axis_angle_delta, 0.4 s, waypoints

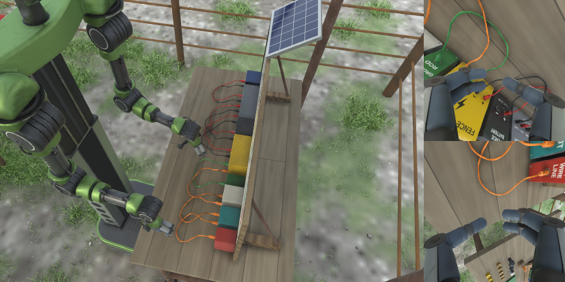R 396 -241 973, 41 -3 -91, 91 1 41, 24, tips 0 -21 130, 12 20 131, -12 20 131. L 412 188 965, 32 -3 -95, -67 70 -24, 25, tips 0 22 129, 12 -20 130, -12 -20 130. Base. Camera 696 -557 2248, -16 53 -83, 96 29 0

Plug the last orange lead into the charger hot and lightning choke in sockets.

right position: 0.0 0.0 0.0; thumb: 0.0 0.0 0.0; index: 0.0 0.0 0.0; middle: 0.0 0.1 0.0
left position: -7.4 2.6 1.7; rotation: -0.31 -0.12 0.94 27.5; gripper: 2.5; thumb: 0.0 0.1 0.1; index: 0.0 -0.1 0.0; middle: 0.0 0.0 0.0
base: 0.0 0.0 0.0
